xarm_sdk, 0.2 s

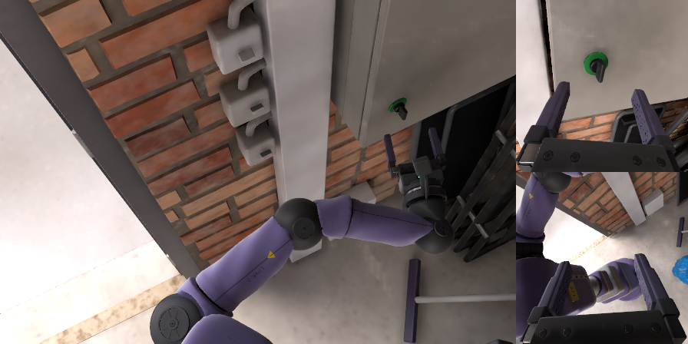R 327 -60 1206, 1 77 -64, 86 -33 -39, 68. L 535 280 1096, 34 94 0, 94 -34 4, 68. Camera 149 -74 2043, 12 40 -91, 90 -44 -8
right.set_servo_cartesian([327.2, -59.8, 1206.5, -148.9, -41.8, 47.3])
right.set_gripper_position(850)
left.set_servo_cartesian([535.4, 279.8, 1095.7, 87.7, -87.7, 162.4])
left.set_gripper_position(846)

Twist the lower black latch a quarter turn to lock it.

right.set_servo_cartesian([327.2, -60.3, 1206.4, -148.9, -41.8, 47.3])
left.set_servo_cartesian([522.1, 240.2, 1096.1, 90.4, -87.7, 160.0])
